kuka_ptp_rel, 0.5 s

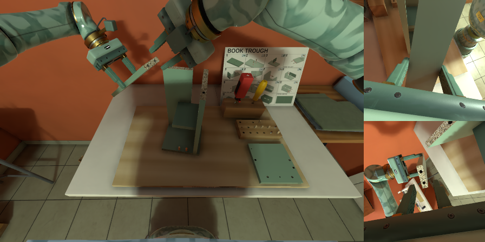R joints 102 26 -71 110 -121 74 -83, 485 53 398, 38 67 -64, -32 -56 -77, 35. L joints 110 28 -112 49 -69 114 39, 568 185 280, -31 -57 -76, -87 50 -2, 60. Torso joints 323. Base. Head 0 50. Camera 149 0 555, 64 0 -77, 0 -100 0

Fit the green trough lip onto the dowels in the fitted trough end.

R: PTP_REL {A1 -1.49, A2 -3.95, A3 -2.21, A4 -3.35, A5 -3.47, A6 -2.14, A7 1.55}
L: PTP_REL {A1 -0.07, A2 -0.06, A3 0.01, A4 -0.12, A5 0.00, A6 0.03, A7 -0.07}
L: GRIP(49.3)
